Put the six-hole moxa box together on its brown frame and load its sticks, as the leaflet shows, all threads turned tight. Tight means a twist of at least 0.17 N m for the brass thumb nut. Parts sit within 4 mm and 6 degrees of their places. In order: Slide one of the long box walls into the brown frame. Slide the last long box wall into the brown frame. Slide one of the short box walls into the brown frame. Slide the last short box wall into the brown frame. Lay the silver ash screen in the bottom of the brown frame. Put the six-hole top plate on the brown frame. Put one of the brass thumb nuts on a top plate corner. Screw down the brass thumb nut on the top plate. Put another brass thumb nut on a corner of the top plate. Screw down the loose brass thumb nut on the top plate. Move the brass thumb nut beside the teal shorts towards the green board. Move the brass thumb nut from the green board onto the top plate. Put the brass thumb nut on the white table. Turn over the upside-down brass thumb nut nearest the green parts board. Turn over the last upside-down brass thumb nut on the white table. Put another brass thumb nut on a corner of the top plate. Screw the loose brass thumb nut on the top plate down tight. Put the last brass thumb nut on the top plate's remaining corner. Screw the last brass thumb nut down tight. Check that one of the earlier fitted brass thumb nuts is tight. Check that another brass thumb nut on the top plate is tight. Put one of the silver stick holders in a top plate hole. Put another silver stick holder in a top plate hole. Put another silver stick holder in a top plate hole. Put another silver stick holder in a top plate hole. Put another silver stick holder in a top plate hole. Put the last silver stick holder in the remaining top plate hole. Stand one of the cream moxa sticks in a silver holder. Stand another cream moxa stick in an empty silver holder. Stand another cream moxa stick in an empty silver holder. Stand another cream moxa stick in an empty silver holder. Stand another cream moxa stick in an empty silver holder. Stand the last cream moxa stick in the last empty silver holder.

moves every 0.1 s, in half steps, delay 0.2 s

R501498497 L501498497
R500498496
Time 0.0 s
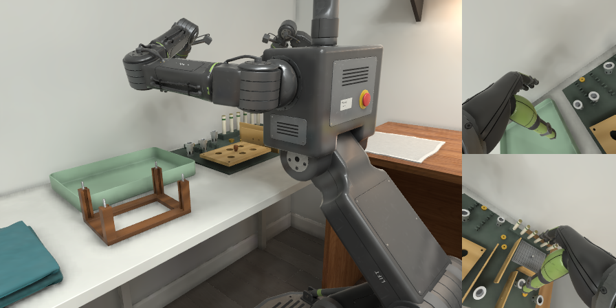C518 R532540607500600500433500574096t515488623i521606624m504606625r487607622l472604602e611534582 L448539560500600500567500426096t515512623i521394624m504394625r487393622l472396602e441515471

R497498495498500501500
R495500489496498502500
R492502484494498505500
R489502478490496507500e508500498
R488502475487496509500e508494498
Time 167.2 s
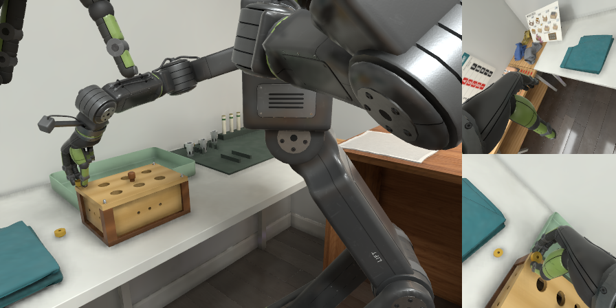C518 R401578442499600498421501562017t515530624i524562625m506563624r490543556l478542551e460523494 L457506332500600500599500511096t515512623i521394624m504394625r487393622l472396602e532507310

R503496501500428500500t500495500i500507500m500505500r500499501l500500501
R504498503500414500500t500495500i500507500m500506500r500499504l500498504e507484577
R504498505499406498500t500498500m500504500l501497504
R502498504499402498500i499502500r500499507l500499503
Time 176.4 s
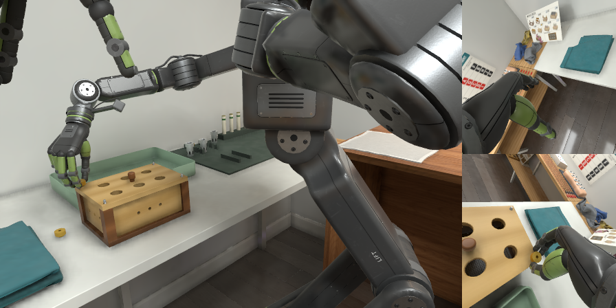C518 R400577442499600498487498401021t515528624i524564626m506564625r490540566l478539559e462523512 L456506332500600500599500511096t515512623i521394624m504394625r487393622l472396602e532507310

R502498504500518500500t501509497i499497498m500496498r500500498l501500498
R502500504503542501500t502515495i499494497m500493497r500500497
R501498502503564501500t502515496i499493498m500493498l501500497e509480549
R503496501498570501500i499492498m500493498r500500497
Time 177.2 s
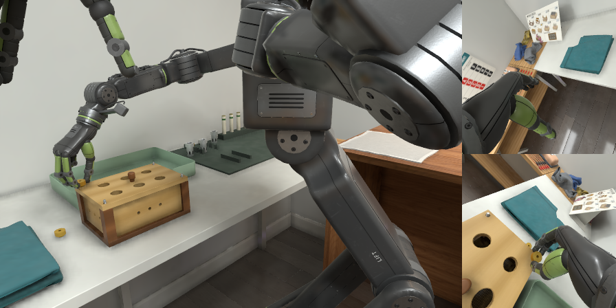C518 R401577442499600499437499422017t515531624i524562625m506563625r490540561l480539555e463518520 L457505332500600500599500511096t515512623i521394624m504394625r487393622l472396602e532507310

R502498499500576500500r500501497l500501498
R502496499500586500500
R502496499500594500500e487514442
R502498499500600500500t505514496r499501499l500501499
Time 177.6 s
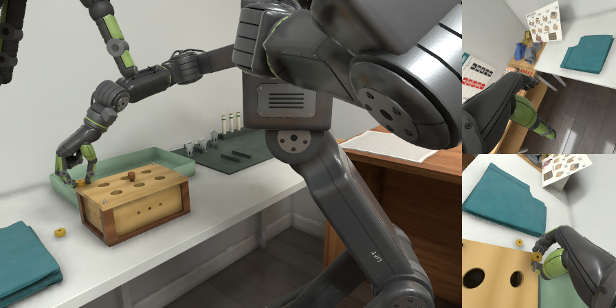C518 R401578442500600498406499467017t514531624i524562625m507563625r491541558l479540553e463519518 L457505332500600500599500511096t515512623i521394624m504394625r487393622l472396602e532507310

R503498501500600500500e486510413
R503496501500592500500
R502496504502576499500t506514496i498495498m499490496r500501499l500501499
R504498503502546499500
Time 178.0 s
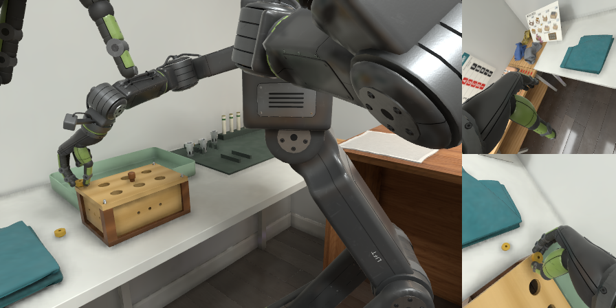C518 R401578441499600497408500538017t514531624i524560625m507565625r490542557l478541552e460522504 L457506332500600500599500511096t515512623i521394624m504394625r487393622l472396602e532506310

R507498501502518499500t502512496i499498499m499487495r500501499
hold
Rt499510497i500497500m499486495
hold
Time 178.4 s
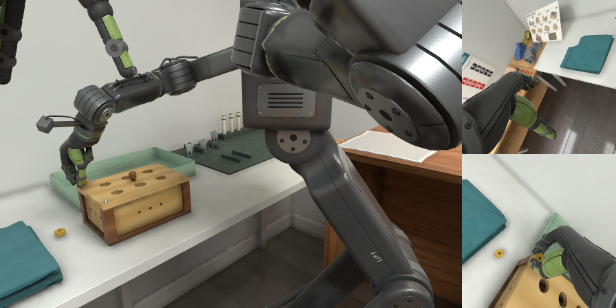C518 R400578441499600498422500563012t519535623i523558624m507565626r490543556l478542551e460523494 L456506332500600500599500511096t515512623i521394624m504394625r487393622l472396602e532506310

Rt497510497m499486494
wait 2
Rt498506498i500500499m500492497
Rt500501500i500501500m500499500
Rt500498500i500502500m500502500
Rt500496500i500504501m500503500
Rt499492500i500510500m500505499r500499502l500499501
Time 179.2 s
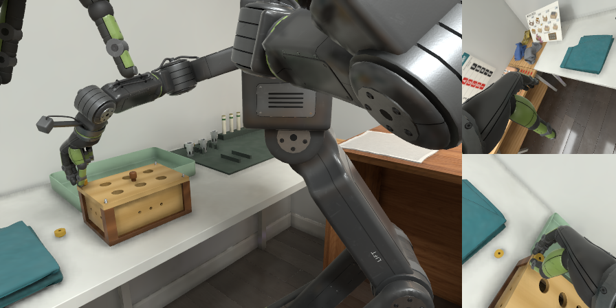C518 R400578441499600498422500563012t519534623i523558624m507566626r490543556l478542551e460523493 L456506332500600500599500511096t515512623i521394624m504394625r487393622l472396602e532506310

Rt497492501i500511501m500504499r500499504l500498504
Rm500502500r500497505l501497504
Ri500503501m500499500r500499506l501499505
R501498502500482500500t498499500
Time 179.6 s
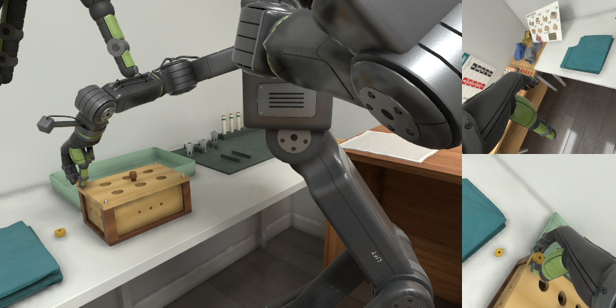C518 R401578441499600498422500563027t518527624i523567625m507571625r490542558l478541552e460523493 L457505332500600500599500511096t515512623i521394624m504394625r487393622l472396602e532506310

R502496504500442500500t499499500r500501503l500500503e499488556
R503496505498412501500r500500502
R503496505497404499500r500500502l500500502
R502496504500420500500e508486563
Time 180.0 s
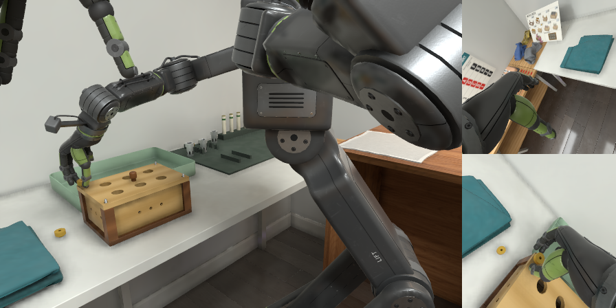C518 R401578441499600499411500546030t515525624i523570626m507570625r490541564l479539557e460522499 L457506332500600500599500511096t515512623i521394624m504394625r487393622l472396602e532506310

R501496502498458501500r500500501
R502496499
hold
hold
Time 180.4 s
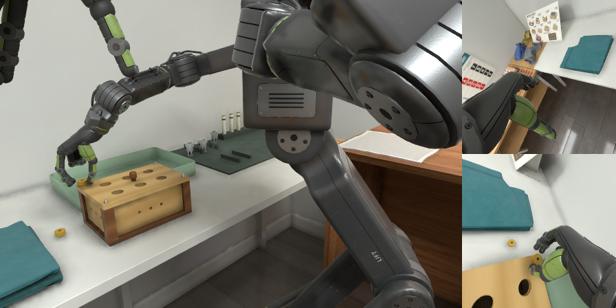C518 R401577442500600498400499493031t515524624i523570626m507570625r490541565l478539559e461520513 L457505333500600500599500511096t515512623i521394624m504394625r487393622l472396602e532507310

hold
hold
R502500504
R502502504
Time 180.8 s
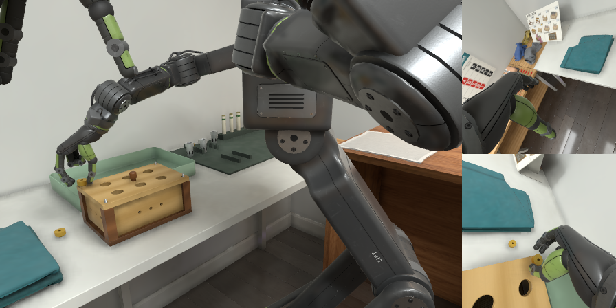C518 R401577441500600498400499493031t515524624i523570626m507570625r490540566l478539559e461520513 L457506332500600500599500511096t515512623i521394624m504394625r487393622l472396602e532507310

hold
hold
hold
R501480502
